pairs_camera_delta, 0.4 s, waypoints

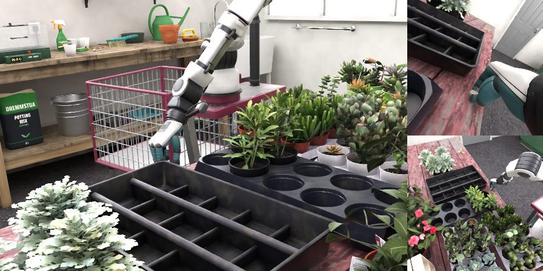R -96 97 1247, 15 97 17, -78 22 -58, 3, tips 15 34 125, 16 60 126, 6 44 69, -10 41 61. Camera 492, -4 -95 -30

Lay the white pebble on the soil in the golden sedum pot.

position x=-3 y=-146 z=-50 rotation rx=+2.1 ry=-6.6 rz=-0.1 grip=-3 thumb thumb_x=+1 thumb_y=+5 thumb_z=-1 index index_x=+1 index_y=-5 index_z=-1 middle middle_x=+0 middle_y=+0 middle_z=+0 ring ring_x=+0 ring_y=+0 ring_z=+0
